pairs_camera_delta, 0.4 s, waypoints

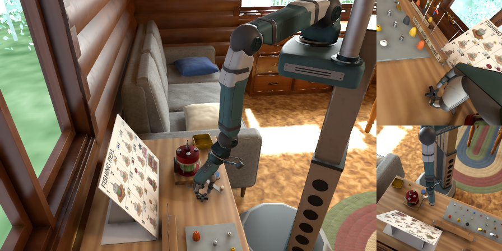R 61 262 1083, 1 84 54, -86 28 -42, 17, tips 15 25 124, 15 70 125, 7 43 73. Base. Camera 839, -1 -84 -54

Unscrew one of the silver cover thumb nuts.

position x=+0 y=-28 z=-18 rotation rx=+0.0 ry=+0.0 rz=-0.1 grip=+5 thumb thumb_x=+0 thumb_y=-4 thumb_z=+1 index index_x=+0 index_y=+3 index_z=+1 middle middle_x=+0 middle_y=+0 middle_z=+1 | base forward=+0 left=+0 turn_left=+0.0
